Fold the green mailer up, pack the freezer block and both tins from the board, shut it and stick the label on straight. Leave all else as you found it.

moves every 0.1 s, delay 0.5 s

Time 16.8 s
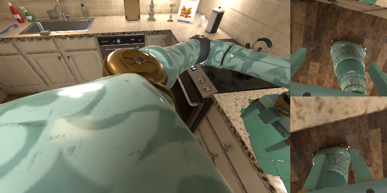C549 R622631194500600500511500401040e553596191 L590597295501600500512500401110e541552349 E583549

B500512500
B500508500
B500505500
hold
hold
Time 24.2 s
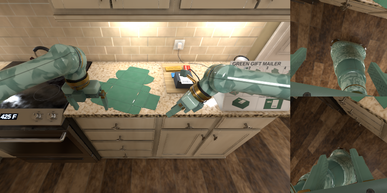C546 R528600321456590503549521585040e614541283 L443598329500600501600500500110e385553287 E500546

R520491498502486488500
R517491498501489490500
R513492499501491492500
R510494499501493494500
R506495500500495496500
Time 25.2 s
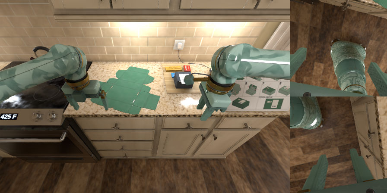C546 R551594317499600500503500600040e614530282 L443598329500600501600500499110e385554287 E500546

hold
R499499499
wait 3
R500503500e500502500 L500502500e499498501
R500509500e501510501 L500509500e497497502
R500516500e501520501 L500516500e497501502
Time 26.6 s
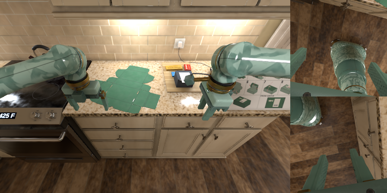C546 R551594316500600500502500600040e614532282 L443599328500600501600500499110e384549287 E500546

R500519500e501521503 L500519500e499514503
R500518500e501521502 L500519499e499514503
R500516499e501520502 L500516499e498512503
R500514499e502519502 L500513499e498511503
R500508499e501514502 L500508499e499506502
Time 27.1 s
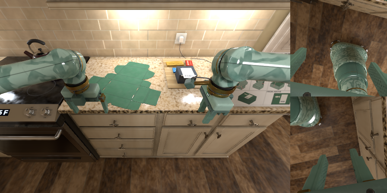C546 R551595314500600500502500600040e615534281 L443600326500600501600500499110e382546286 E500546

L500502500e499499501
hold
hold
hold
hold
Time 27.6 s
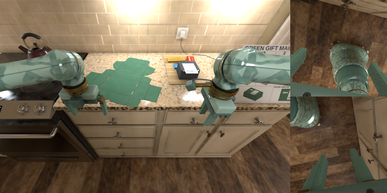C546 R551594311500600500502500600040e616533279 L443599323500600501600500499110e381541285 E500546

B501501500
B503502500
R500500500 B505505500
B508508500
B511510499
L499500500 B514512499
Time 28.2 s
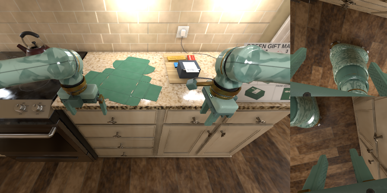C546 R551593311500600500502500600040e616533279 L443598323500600501600500499110e381540285 E500546

B517515499
B520517500
B522519500
B523521499
B524521499
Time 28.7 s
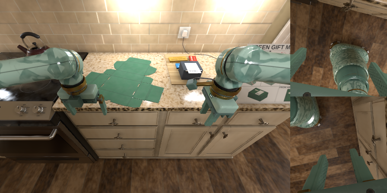C546 R551593311500600500502500600040e615533280 L443598323500600501600500499110e381540286 E500546

B526522499
B527524499
B528524499
B528524499
B527525499
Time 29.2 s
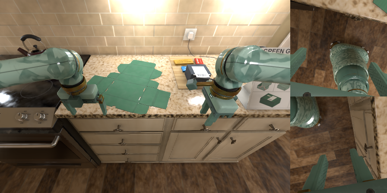C546 R551593311500600500502500600040e616533279 L443598323500600501600500499110e381540285 E500546

B526524499
B526523499
B526522499
B524521499
B522519499
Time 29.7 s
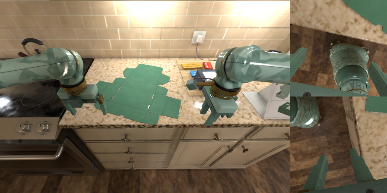C546 R551593311500600499502501600040e615533280 L443598323500600501600500499110e380540286 E500546

B520517499
B517516500
B515513500
B512510499
B510509499
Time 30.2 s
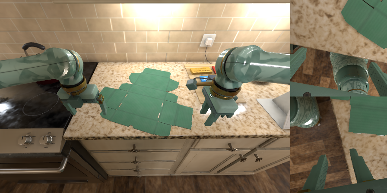C546 R551593311500600499502501600040e615533280 L443598323500600501600500499110e380540286 E500546

B507506500
hold
hold
hold
R485501495500509500525 L504499507500513500496
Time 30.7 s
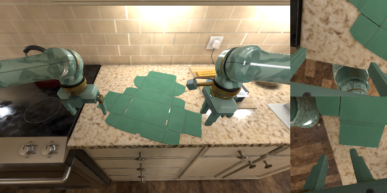C546 R551593311500600499502501600040e616533279 L443598323500600501600500499110e381540285 E500546

R468503492500518500540 L506499516500526500493
R462504491501521500533 L506499519500531500500
R466504490501519500500 L507497518500531500496
R480502493500511501500 L508497517500530500500
R494500497500504501500 L508498517501530500496
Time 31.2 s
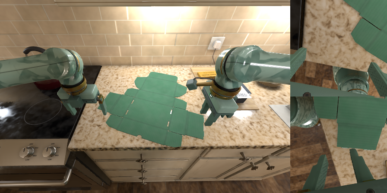C546 R548593310500600500507501600057e614532281 L443597324500600501600500491106e382540286 E500546

L508498518501530500500
L508498518500530500496
L508497518501530500500
L508498517501531499496
L507498517500531500500
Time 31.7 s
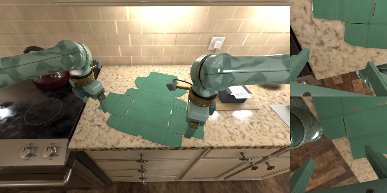C546 R535595306500600500533500594090e605530290 L447597333500600500581500441095e390543292 E500546

L507497518501530500497
L508498518501530500500
L508498518501530500496
L508497518501530500500
L507498516501529500500
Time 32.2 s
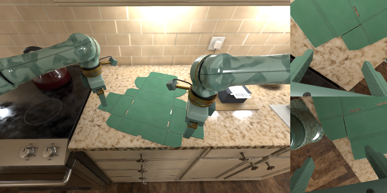C546 R535595306500600501533500594090e605530289 L451596343500600500534500406087e398547297 E500546

L504499509501518500500
L501499503
L500499500
L500499499500500500500
hold
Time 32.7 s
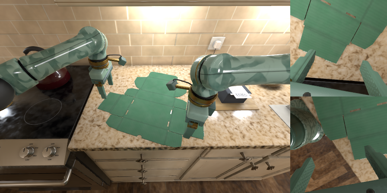C546 R535595306500600501533500594090e605530289 L456595353500600500477500403080e408550301 E500546

hold
R508510517502500499482 L504512515505500498479
R517520533504500498464 L507525529510500496460
R521524539505500498500 L508531534512500496477
R520523540506500498483 L508531535512500496477
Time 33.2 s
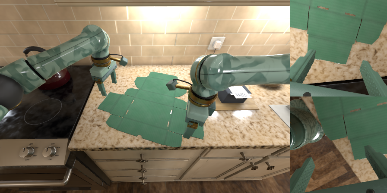C546 R535595306500600500533500594090e605530289 L456595355500600500467500406080e409550301 E500546

R520523539506500498500 L508530534512499496500
R520523539506500499482 L508529533513499496484
R520523540506500499500 L507528530512500497500
R520523539507500498482 L506526525510500497500
R518522536506500498500 L503521515507500498500
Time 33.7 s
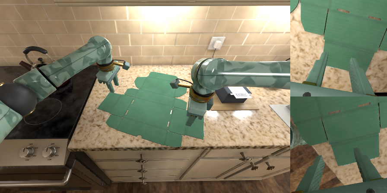C546 R543605322503600507533493594036e606537289 L459607369506599515467516407016e415559301 E500546

R516522532505500498500 L501518506
R511521522504500499500 L501514502
R505519511503500500500 L500510500
R502515504 L500506499
R500510501
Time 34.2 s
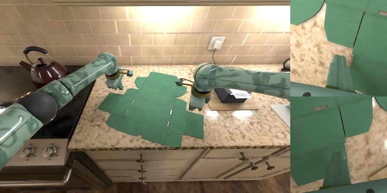C546 R554618343506599516533483593000e605547289 L463622383511594531469533411000e424566301 E500546

R499505500
R500504500
hold
hold
R497502499500498500500 L498501492499498500500
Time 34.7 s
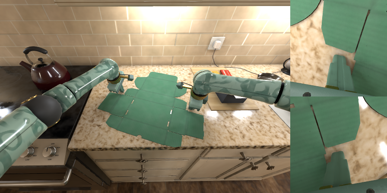C546 R557627350507598519533479592000e603552290 L463626384511594533469534411000e426568301 E500546

R494500498500496500500 L496500484499496500500
R492500497500495500500 L494500479500495500500
R491500496500495500500 L492500477499495500500
R491500496500494500500 L491500477499495500500
R493500497500494500500 L492501477499494500500
R494500498500494501500 L492502478498494500500
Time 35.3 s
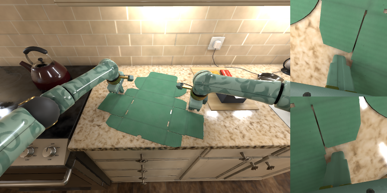C546 R556627349507598520530479593000e603552290 L462626381510594533471535411000e421569299 E500546

R494500499500494501500 L492503479498495500500
R494500499500495500500 L492503480499495500500
R494500500500495500500 L492503480499494500500
R494500500500494500500 L492503480499494500500
R494500500500494500500 L492503479498494500500
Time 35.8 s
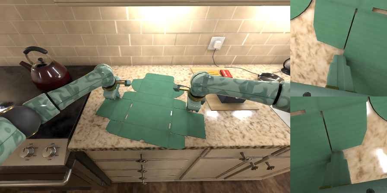C546 R553627348504598521520479596000e602553290 L458625369507594534481535408000e409573294 E500546

R493500500500494500500 L492503479498494500500
R493500500500494500500 L493503479498494500500
R493500500500494501500 L493503479499494500500
R494500499500495501500 L493503481499495500500
R496500499500497500500 L495503487498497500500
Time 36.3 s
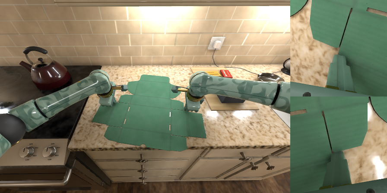C546 R550627348502598521509479597000e601553291 L454625359503593535491536407000e400574289 E500546

hold
hold
hold
R499488500500502501500 L502492499498500500500
R498478501500506501514 L508482499496501498529
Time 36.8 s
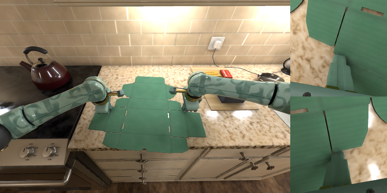C546 R547627348500598521500479598000e600554291 L451625350500593536500536407000e395575285 E500546

R498483502499514502500 L523483499492503493500
R496493502497522503514 L537491498488504488540
R495499502496527504500 L545496499485505486529
R494501503496528504512e488496508 L546498498484506485525
R494501502496528504500e489495507 L543499498486505486500
R494500501497528504512e490496506 L535502498489504489500
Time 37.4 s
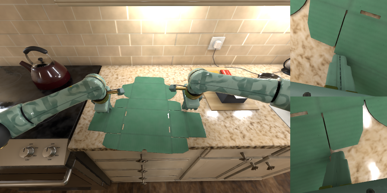C546 R547621348500598521507479598014e601551292 L454620349503595531500531405028e397572288 E500546

R494500502497528504500 L521508498493503493500
R493500502496527504512 L508513499
R493500502496527504500 L502512500500500499500
R493500502497527504512 L500509500
R494500502497527504500 L500505499
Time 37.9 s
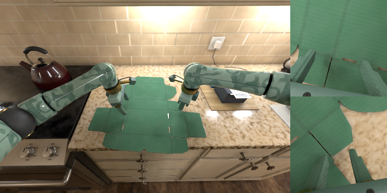C546 R544621349502599513556489582049e595549296 L477620348529596502495504400080e413573295 E500546

R494500502496528505512 L500502499
R493501502496527505500
R493502502497526504505
R495505502498521503500
R497509501498514502500
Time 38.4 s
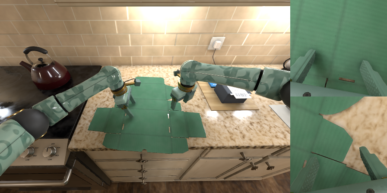C546 R540622351499600506591499542073e590548298 L481625348534594498493500400080e415576295 E500546

R498511501
R499510500500501500500
R500506500
hold
hold
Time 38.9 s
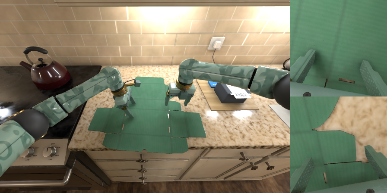C546 R537624352493600501600507494090e587549300 L481625348534594498493500400080e415576295 E500546

R497501499 L500505499
R494501499 L500508499
R492500500500500501500 L500509499
R492500500
R493500501
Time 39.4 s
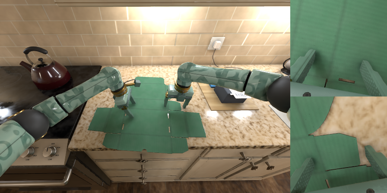C546 R537627353494600501600506493090e585551300 L481626348534594498493500400080e415576295 E500546

R493499501
R493493501
R493487500
R491483500
R489482500
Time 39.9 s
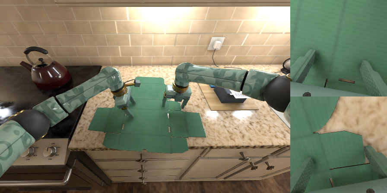C546 R534627353494600501600506493091e583551301 L481626349534594498493500400080e415576295 E500546

R486482501500500502500e496487503
R483483501
R480486501
R478489501
R476493501
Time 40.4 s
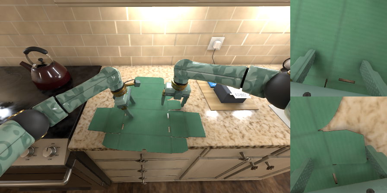C546 R532621353495600501600505493092e583547302 L481626349534594498493500400080e415576295 E500546

R474497501
R474503501
R476509501500500503487
R482519501
R490527501500500503471
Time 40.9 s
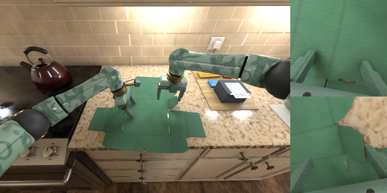C546 R524612354495600501600505492092e577541304 L481625349534594498493500400080e415576295 E500546

R499534500
R499528501500500502487
R497520501
R497516501
R499509501
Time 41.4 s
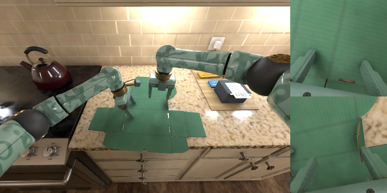C545 R513615354495600501600505493048e568544306 L482625349535594498493501400080e416576295 E500546

R501502501
R506491501
R512478500
R519475499
R524480497
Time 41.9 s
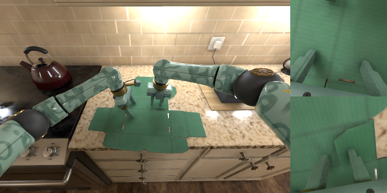C546 R512625354493600501599507492035e566551305 L481625349534594498493500400080e416576295 E500546

R524488491
R521494482
R515499471
R510503463e527492490
R508506459
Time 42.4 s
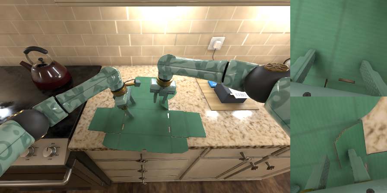C546 R520616353493600501599507493035e575545304 L481625349534594498493500400080e415576295 E500546

R508508456499500500516
R508510454
R507511453499500500519
R507511452
R507511455499500500516
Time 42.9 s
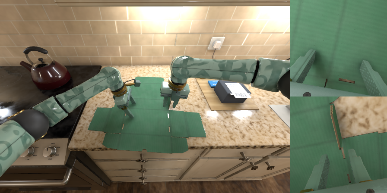C546 R527615336493600502599507493035e591541299 L481625349534594498493500400080e415576295 E500546

R506514465
R504515477499500500507
R501514489
R500512497
R500507501
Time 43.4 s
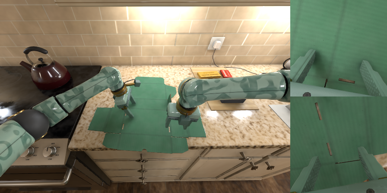C546 R531620313493600502599507493080e602543292 L481625349534594498493500400080e415576295 E500546

hold
hold
R497502501 L500509500
R493502501 L500510500
R490501501
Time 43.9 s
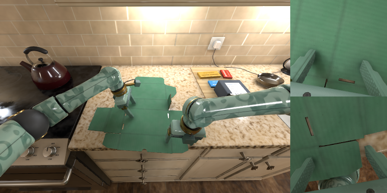C546 R532627304493600501599507492090e603546291 L481625349534594498493500400080e416576295 E500546

R489499501
R492494502
R494487502
R492483503
R490482503500499501500
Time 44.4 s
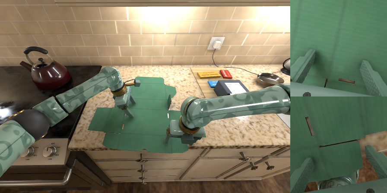C545 R530627304494600501600506492091e601546293 L481625349534594498493500400080e415576295 E500546

R487482503
R484483503
R481486504
R479489504
R477493504
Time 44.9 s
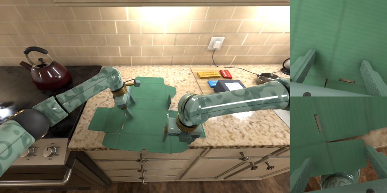C545 R528621304494600501600506492093e599542295 L481625349534594498493500400080e415576296 E500546

R475496504
R474502504
R476509504501499503487
R482519503
R490528503500500504470
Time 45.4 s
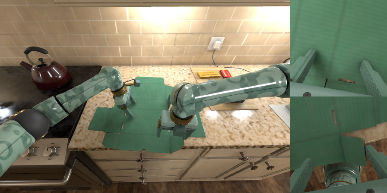C545 R521612305495600500600505492092e591535299 L481626349534594498493500400080e415576296 E500546

R498535502
R500530502500499503488
R497520502
R497516502501500501500
R499510501
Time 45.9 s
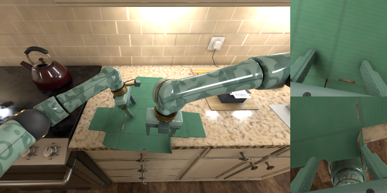C545 R510612306496600501600504492059e582538303 L482626349535594498493501400080e417576296 E500546

R501502501
R505492500
R511480500
R517476500
R521480500
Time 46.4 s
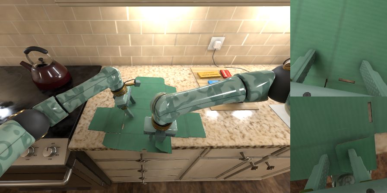C545 R508625306493600501599507492035e580546303 L481625349534594498493500400080e416576295 E500546

R524487504
R524493511 L500508499
R519498521499499500500 L499498499
R513500529500497500500 L498486497499498500500
R506501524501491500500 L495481493498493501500
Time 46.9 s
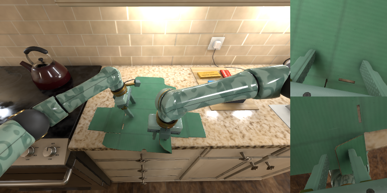C546 R515616305493600501599507493035e588539300 L481625349534594498493500400080e416576295 E500546

R500502515502484500507 L493486488497487502503
R496503509503478500500 L491494484496481503503
R493503506504475501514 L489499480495477504500
R493504504504474501500 L489502479495475504500
R493503505504474501508 L489501479494475504500
